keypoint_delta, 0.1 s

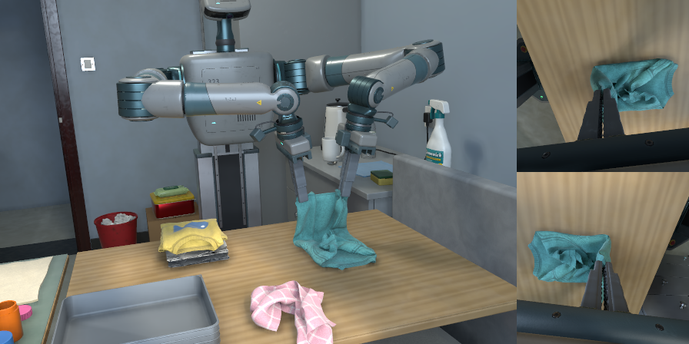R 92 340 1169, 15 97 17, -27 -13 96, 4. L 204 341 1198, -20 98 8, 27 13 -95, 3. Base. Camera 478, -1 23 97, 100 5 0

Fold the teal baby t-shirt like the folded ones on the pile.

R508509463499498511502498502 L509509463499498512502499503 B500500500
